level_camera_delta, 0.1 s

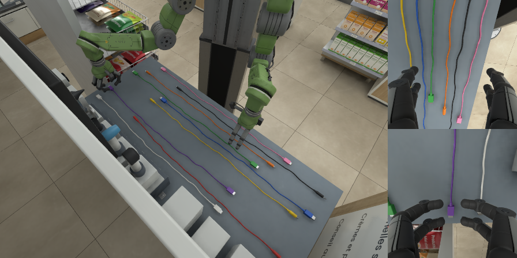R -414 778 724, 0 100 1, -68 1 -73, 29, tips 18 -22 131, 18 22 130, -18 22 131, -18 -22 131. L 214 753 444, 0 100 0, 62 0 78, 126, tips 18 74 147, 18 -74 147, -18 -74 147, -18 74 147. Base. Camera 821, 0 85 52, 100 -1 0

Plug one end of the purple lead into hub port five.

R502501502499505499501t500500500i500500500m500500500r500500500 L500500500500500500500i500500500 B500500500
